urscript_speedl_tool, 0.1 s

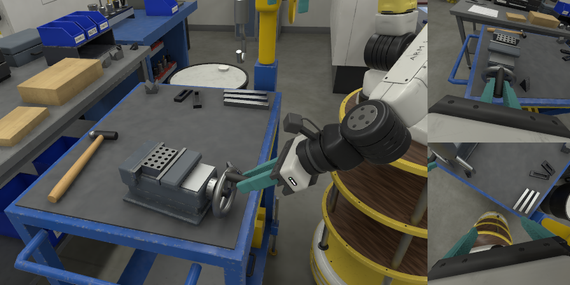R 175 190 864, 0 100 0, -49 0 87, 110. L 42 441 479, -69 64 33, 43 0 90, 21. Camera 1475, -3 58 82, 100 6 0

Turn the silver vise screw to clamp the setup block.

speedl(in_tool([0.000, 0.000, 0.000, 0.00, 0.00, 0.00]), a=5) # right
rq_move(0) # right
speedl(in_tool([-0.005, 0.037, 0.001, 0.00, 0.00, 0.00]), a=5) # left
rq_move(211) # left
